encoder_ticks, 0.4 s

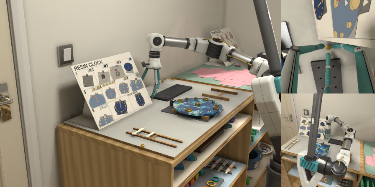R joints 126 5 -93 55 -71 92 -96, 690 124 879, 0 12 -99, 83 -55 -7, 25, tips 0 -19 199, 16 9 199, -17 9 199. Torso joints 121. Base. Camera -316 1467 1418, 60 -74 -30, -78 -63 0
3480,2104,985,2675,1239,3098,961,25,0,-19,199,16,9,199,-17,9,199,121,0,0,2048

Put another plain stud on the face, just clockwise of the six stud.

3467,2110,965,2690,1241,3072,963,25,0,-19,200,16,9,199,-16,10,199,123,0,0,2048
